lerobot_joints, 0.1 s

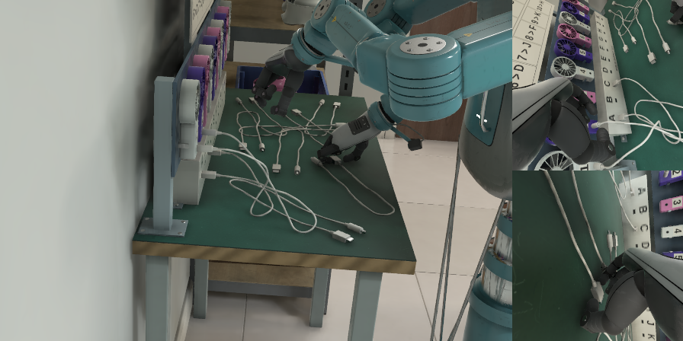R joints 63 41 -116 124 -7 -93 73, 368 -210 0, 21 -50 -84, 92 39 0, 15, tips 17 26 106, 17 68 108, 7 43 74. L joints 80 32 -81 110 44 -64 13, 530 56 191, 35 20 -92, -49 87 0, 15, tips 17 -26 106, 17 -68 108, 6 -44 74. Torso joints 290. Base. Camera 526 1307 605, 1 -92 -39, -100 -4 6
{"right_j1.pos": 62.7, "right_j2.pos": 40.9, "right_j3.pos": -116.4, "right_j4.pos": 124.1, "right_j5.pos": -6.6, "right_j6.pos": -92.7, "right_j7.pos": 72.7, "right_grip.pos": 16, "right_thumb_x.pos": 17.0, "right_thumb_y.pos": 25.7, "right_thumb_z.pos": 106.4, "right_index_x.pos": 17.1, "right_index_y.pos": 68.3, "right_index_z.pos": 107.5, "right_middle_x.pos": 6.5, "right_middle_y.pos": 43.2, "right_middle_z.pos": 74.0, "left_j1.pos": 80.1, "left_j2.pos": 32.4, "left_j3.pos": -80.6, "left_j4.pos": 110.1, "left_j5.pos": 44.3, "left_j6.pos": -64.3, "left_j7.pos": 13.4, "left_grip.pos": 16, "left_thumb_x.pos": 17.3, "left_thumb_y.pos": -25.7, "left_thumb_z.pos": 106.5, "left_index_x.pos": 17.0, "left_index_y.pos": -68.5, "left_index_z.pos": 107.7, "left_middle_x.pos": 6.3, "left_middle_y.pos": -43.7, "left_middle_z.pos": 74.2, "t1.pos": 290.2, "forward.pos": 0.0, "left.pos": 0.0, "turn_left.pos": 0.0}

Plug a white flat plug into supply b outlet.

{"right_j1.pos": 62.6, "right_j2.pos": 40.8, "right_j3.pos": -116.5, "right_j4.pos": 123.9, "right_j5.pos": -6.5, "right_j6.pos": -92.5, "right_j7.pos": 72.6, "right_grip.pos": 9, "right_thumb_x.pos": 18.0, "right_thumb_y.pos": 30.7, "right_thumb_z.pos": 106.4, "right_index_x.pos": 18.1, "right_index_y.pos": 63.3, "right_index_z.pos": 107.5, "right_middle_x.pos": 6.5, "right_middle_y.pos": 43.4, "right_middle_z.pos": 73.3, "left_j1.pos": 80.1, "left_j2.pos": 32.4, "left_j3.pos": -80.6, "left_j4.pos": 110.0, "left_j5.pos": 44.4, "left_j6.pos": -64.3, "left_j7.pos": 13.4, "left_grip.pos": 16, "left_thumb_x.pos": 17.2, "left_thumb_y.pos": -26.3, "left_thumb_z.pos": 106.1, "left_index_x.pos": 17.5, "left_index_y.pos": -68.5, "left_index_z.pos": 107.7, "left_middle_x.pos": 6.2, "left_middle_y.pos": -43.7, "left_middle_z.pos": 74.4, "t1.pos": 290.1, "forward.pos": 0.0, "left.pos": 0.0, "turn_left.pos": 0.0}
